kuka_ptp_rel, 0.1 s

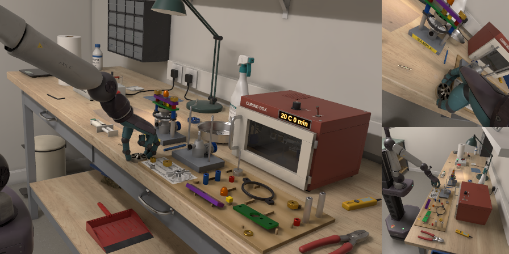R joints -41 -1 -38 122 -13 22 18, 469 23 16, 0 0 -100, 100 -7 0, 42, tips 15 17 125, 24 74 125, 6 75 125, -10 42 56, -22 42 51. Torso joints 521. Base. Camera -73 -907 456, 58 75 -31, 80 -59 7

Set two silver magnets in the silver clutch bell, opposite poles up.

GRIP(27.6)
SET_thumb({thumb_x -1.0, thumb_y -5.0, thumb_z 1.0})
SET_index({index_x 1.0, index_y 2.0, index_z 0.0})
SET_middle({middle_x 0.0, middle_y 2.0, middle_z 1.0})
